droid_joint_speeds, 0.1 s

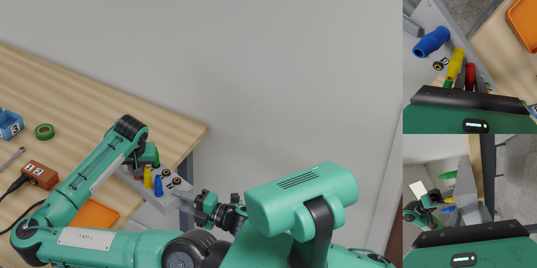R joints 52 -19 -89 66 -5 5 -34, 416 473 21, 1 100 0, 0 0 -100, 40. L joints -35 73 45 114 71 -91 37, 430 605 66, 23 11 -97, -44 90 0, 21. Torso joints 524. Camera -701 -144 1438, 66 32 -68, 43 -90 0

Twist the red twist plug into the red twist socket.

[0.00, 0.00, 0.00, 0.00, 0.00, 0.00, 0.00, 0.73, 0.02, -0.08, 0.07, -0.15, 0.33, 0.07, -1.57, 1.00, 0.001]
